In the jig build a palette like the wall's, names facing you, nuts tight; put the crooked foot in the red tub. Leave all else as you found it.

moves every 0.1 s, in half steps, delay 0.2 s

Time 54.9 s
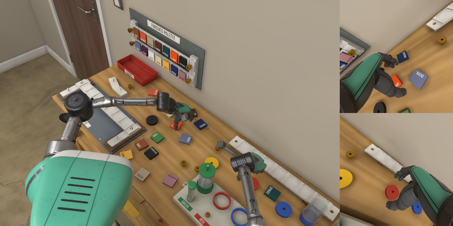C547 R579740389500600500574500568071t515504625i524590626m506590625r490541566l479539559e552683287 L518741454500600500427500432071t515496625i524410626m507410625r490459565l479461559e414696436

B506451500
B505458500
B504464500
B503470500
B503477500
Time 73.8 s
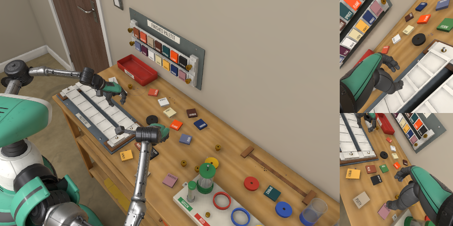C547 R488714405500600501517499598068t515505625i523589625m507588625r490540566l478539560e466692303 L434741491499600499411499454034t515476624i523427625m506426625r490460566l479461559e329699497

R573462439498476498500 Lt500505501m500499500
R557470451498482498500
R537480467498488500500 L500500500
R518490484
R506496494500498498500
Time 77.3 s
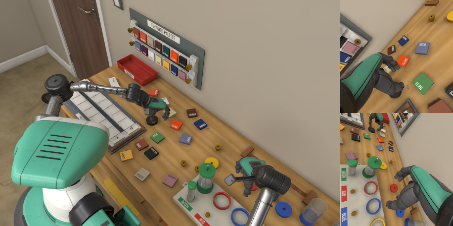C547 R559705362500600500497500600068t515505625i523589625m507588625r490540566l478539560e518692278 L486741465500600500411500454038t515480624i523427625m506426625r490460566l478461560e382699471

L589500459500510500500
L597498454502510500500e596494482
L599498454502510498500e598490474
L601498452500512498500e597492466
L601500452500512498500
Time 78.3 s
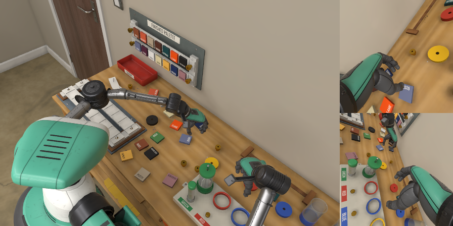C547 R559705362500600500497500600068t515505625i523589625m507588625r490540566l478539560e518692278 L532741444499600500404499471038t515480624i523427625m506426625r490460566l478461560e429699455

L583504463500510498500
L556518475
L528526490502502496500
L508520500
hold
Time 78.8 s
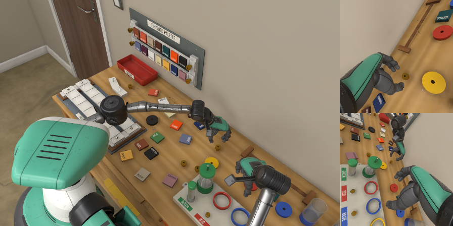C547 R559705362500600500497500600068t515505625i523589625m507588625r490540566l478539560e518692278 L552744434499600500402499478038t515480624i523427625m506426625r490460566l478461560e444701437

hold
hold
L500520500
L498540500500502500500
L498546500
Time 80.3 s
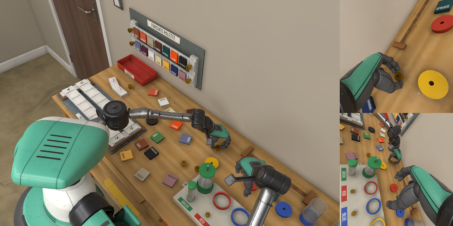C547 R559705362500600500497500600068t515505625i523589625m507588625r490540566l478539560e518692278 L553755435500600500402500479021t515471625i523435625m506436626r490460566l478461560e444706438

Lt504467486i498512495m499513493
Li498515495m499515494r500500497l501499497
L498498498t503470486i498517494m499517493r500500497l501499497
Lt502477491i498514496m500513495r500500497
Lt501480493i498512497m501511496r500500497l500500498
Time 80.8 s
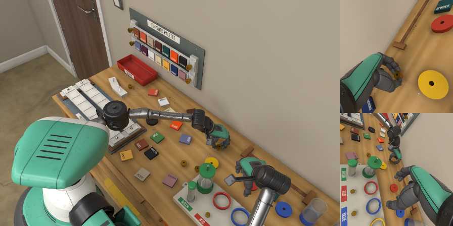C547 R559705362500600500497500600068t515505625i523589625m507588625r490540566l478539560e518692278 L553755435500600500402500479016t516466623i524435624m505436624r490460562l479460556e444706438

Li498511497r500500497l500500498
Lt501481493m500510496l500500498
Lt501481493i498509497r500499498l500499498
Lt501482494m500509496
Lt501483494i499509497
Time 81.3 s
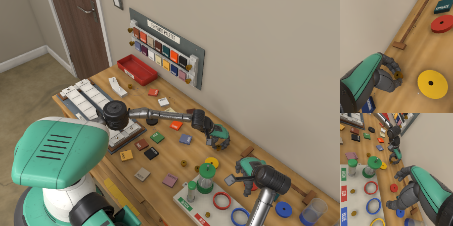C547 R559705362500600500497500600068t515505625i523589625m507588625r490540566l478539560e518692278 L553755435500600500402500479016t515467623i524436625m506436625r490460558l479460553e444706438

Lr499499499l500499499
L498496500
L492476502500496500500
R498498502500498500500t500501500i500499500m499499500 L480456504500486500500t502482493r500498499
R490498512500488500500t500504500i500498500m499498500r500500499 L450456513500466500500e465458545
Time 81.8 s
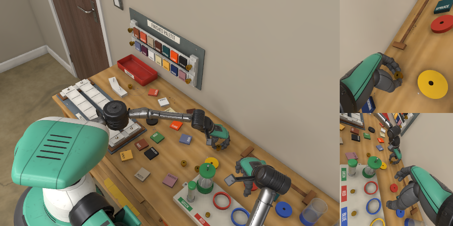C547 R559705362500600500497500600068t515505625i523589625m507588625r490540566l478539560e518692278 L552754435500600500402500479016t515468623i524436625m506436624r490459557l478458551e444706439

R478498526500474500500t500501500r500501500 L422470521500446502500t502480493i498510497m499510496e453454555
R467500547500456500500t500503500i500498500m500498500 L400478530500430502500t503476491i498512496m499512495e445456555
R457500563500442500500t500512499i500493500m500493499r500500498l501500498 L392478532500422502500t504472488i497514495m499514494e449462545
R449500573500430500500t500504500i500495500m500496500r500499500l501500500 L389476534500420500500t504471487m500515493e453464537
R443502579500424500500t500504500m500497500 L386476532500418502500t504470487i497516494m500516493e458472529
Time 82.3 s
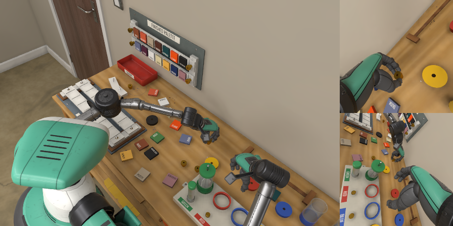C547 R554705369499600500474500597063t515508625i523586625m506585625r490541566l478539560e521688286 L536745439500600500419500441016t515467623i524437625m505436624r490457556l478458551e432695451

R441504583500420500500t501514498i500491499m500491499r500500499l500500499 L386474532500418502500e462474523
R441514585500420500500t500504500i500495500m500495500r500500501l500500501 L388476530500418504500t503471488e468476517
R443528583502420500500i500499500m500499500 L388474532500420504500t503472489i498515495m500514494e468474515
R443544581502422500500t500504500i500497500m500497500r500501499l500500499 L388476532498420504500t503473489e464454509
R449564571500432500500t499500500i500498500m500498500r500501500l500501500 L388474532500418502500t503474490i498514496m500513495e456428499
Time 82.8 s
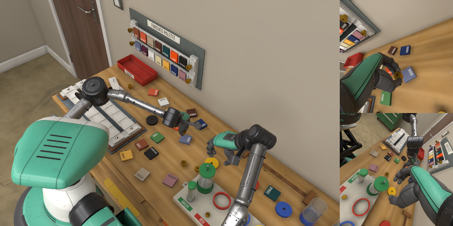C547 R540706390500600499419500558040t516521624i523576625m506576625r490540566l479539559e526682312 L507739447501600500478500403016t515467623i523437625m505437624r490457556l478458551e422689458

R457582561500442500500t500504500l500500499 L386474532500418502500t502476491i498513496e454418491
R469596543500458500500t500510498i500494499m500495499r500500498l500500498 L386474530500418504500t502477491m500512495e450418485
R480604528502472500500t500501500i500499500m501500500r500500501l500500501 L388474530498418504500t502478492i499512496e448422479
R490604516502484500500t500496501m500500501 L390472530498418502500t502479492i499511496m500511495e444438485
R496600506 L392474530500422502500t502480493m500511496e440458495
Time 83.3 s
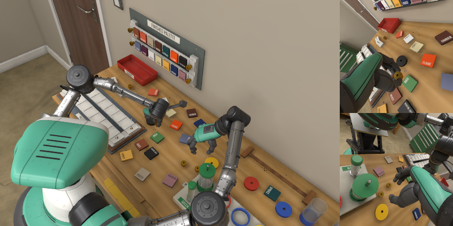C547 R529726406500600499401500510030t515527623i523572625m506572624r490541564l478539558e526688331 L479734455501600500546500411016t515468624i523437625m506437625r490457556l478458551e409669456

R498576502 L402476526500430502500m500510496e444470497
R498550500 L420480521498442502500e452482501
R500526498 L442486515498458502500i498510497
L464490511498472502500
L482496504
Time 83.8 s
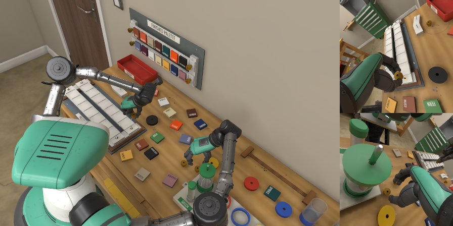C547 R528746407500600500400500505038t515521625i523573625m506573626r490541567l478539560e528695332 L455728462501600500588499453016t515468624i524437625m506437625r490457556l478458551e395663456

hold
hold
hold
hold
hold
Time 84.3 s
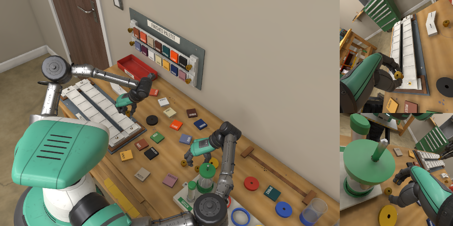C547 R528746407500600500400500505038t515521625i523573625m506573626r490541567l478539560e528695332 L452728463500600500592500461016t515468624i524437625m506437625r490457556l478458551e394663456

R498498500
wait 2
R498500500
hold
R498502500
R500520500
R500540498500498500500
R502546498
R502536498
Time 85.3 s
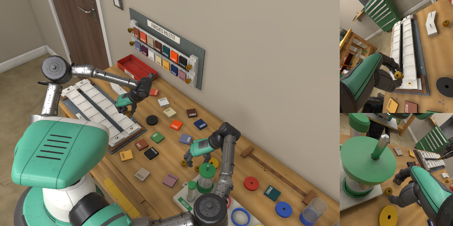C547 R528751407500600500400500505038t515521625i523573625m506573626r490541567l478539560e528697332 L451728463500600500592500461016t515468624i524437625m506437625r490457556l478458551e394663456

R500520500
hold
hold
Rt500504500i500498501m500497500 L498500500
Rt500510500i500493501m500491500
Rt500512500i500488500m500488500
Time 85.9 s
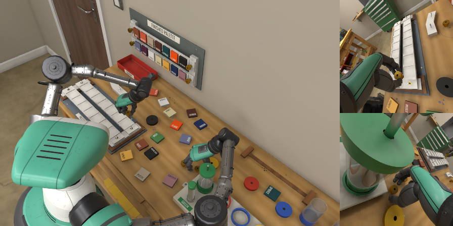C547 R528756407500600500400500505038t515521625i523574625m506573626r490541567l478539560e528700332 L451728463500600500592500461016t515468624i524437625m506437625r490457556l478458551e394663456

Rt500506500i500493500m500494500
Rt500501499i500498499m500499499
Rt501510496i499495498m500497497r500500498l501500499
Rt502519493i499491497m500492496r500500497l501500497 Li498511496m500511495
Rt503526490i498487496m500488495
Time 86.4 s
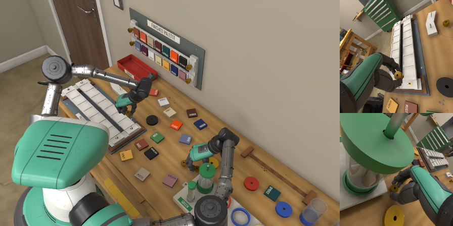C547 R528756407500600500400500505021t515529625i524565626m506564625r490541567l478539560e528700332 L451728463500600500592500461016t515468624i524437625m506437625r490457556l478458551e394663456

Rt504531486i498482494m499486494r500500497l501500497
Rr500500497
Rr500500497l500500498 Lt503478492i498511496
Rt503528488i496481493m500489495r500500497l500500498
Rt503526490i496482494m501490496r500500497l500500498
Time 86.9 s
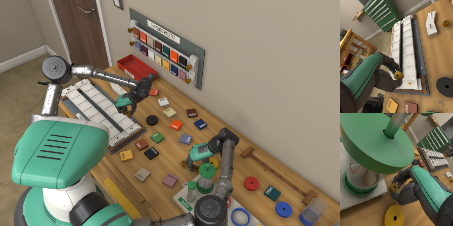C547 R528756407500600500400500505014t515534623i525565626m505561624r490540562l479540556e528700332 L451728463500600500592500461016t515468624i523437625m506437625r490457556l478458551e394663456

Rt503524490i496483494m501491496l500501498 Lt503477492
Rt503522492i497484495m501492497r500501497l500501498
Rt503521492i498485495m500493497l500501498
Rt502519493i498486495
R500496500t502518494i498487496m500494498r499501499l500501499
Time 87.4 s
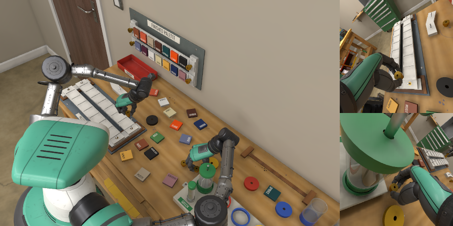C547 R528756407500600500400500505015t515533623i524565626m506561624r491541558l479541553e528700332 L451728463500600500592500461016t515468624i523437625m506437625r490457556l478458551e394663456

R500476500
R498450500r499501499e498478500
R498422500r500502499e494462498
R498408500
R500416500
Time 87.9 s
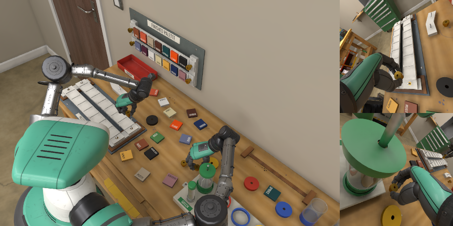C547 R528749407500600500400500505016t515532624i524565625m506561624r490542556l478542551e528696332 L451728463500600500592500461016t515468624i523437625m506437625r490457556l478458551e394663456

R500440498
R500468500
hold
hold
hold
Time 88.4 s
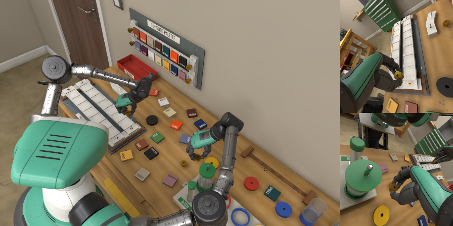C547 R528734407500600500400500505016t515532624i524565625m506561624r490543556l478542551e527691332 L451728463500600500592500461016t515468624i523437625m506437625r490457556l478458551e394663456

B500502500
B499506500
B497513500
B496521500
B494528500
B493535500
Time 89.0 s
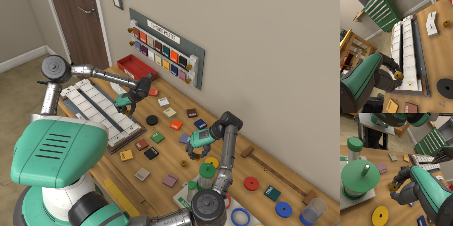C547 R526734409500600500400500505016t515532624i524565625m506561624r490543556l478542551e523691335 L449728464500600500592500461016t515468624i523437625m506437625r490457556l478458551e390663459

B492541500
B491546500
B490551501
B489555501
B489558500
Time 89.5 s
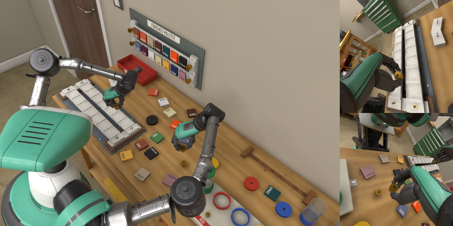C547 R509734421500600500400500505016t515532624i524565625m506561624r490543556l478542551e505691348 L432728477500600500592500461016t515468624i523437625m506437625r490457556l478458551e372663472

B488561500
B488563500
B487563501
B487563501
B487562500
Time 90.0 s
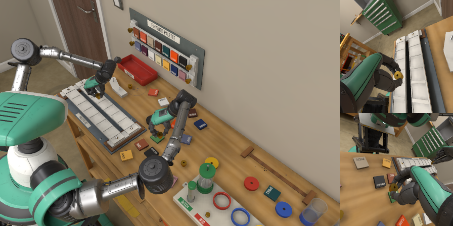C547 R483734440500600500400500504016t515532624i524565625m506561624r490543556l478542551e480691368 L407728496500600500592500461016t515468624i523437625m506437625r490457556l478458551e346663491

B488561500
B489557500
Rt503519494i497486496 B490554501
B491550500
B491545500
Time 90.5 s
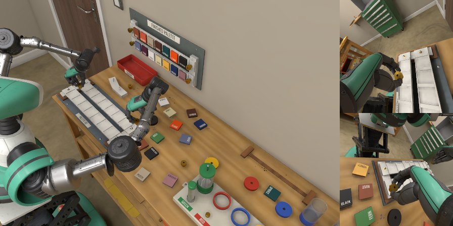C547 R457734459500600500400500504016t515532624i524565625m506561624r490543556l478542551e455691386 L381728515500600499592500461016t515468624i523437625m506437625r490457556l478458551e321663509

B492539500
Rt502517494i498487495m500496498 B493532501
Lt502478492 B495526500
Rt502516495 B496519500
Rt502517494 B498512500
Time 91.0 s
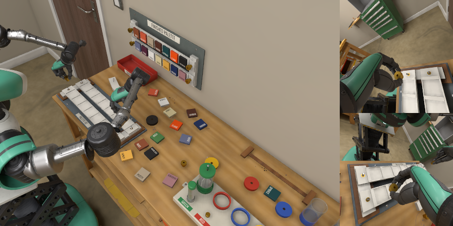C547 R440734472500600500400500504016t516532624i524565625m506561624r490543556l478542551e439691398 L364728527500600499592500461016t515468624i523437625m506437625r490457556l478458551e305663521

Rt502519493i497486495m500495498
Rt502520493
hold
Rt502521492m500494498
Ri498485495
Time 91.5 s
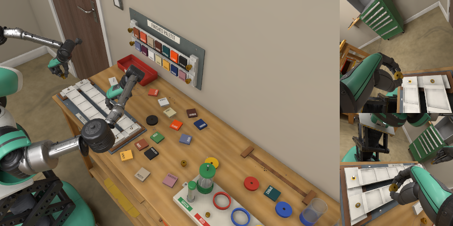C547 R437734475500600500400500504016t516532624i523565625m506561624r490543556l478542551e437691400 L361728530500600500592500461016t515468624i523437625m506437625r490457556l478458551e303663523

hold
hold
hold
R500498488500488500500 L500500496500510500500
R500498476500474500500 L500504494500522500500
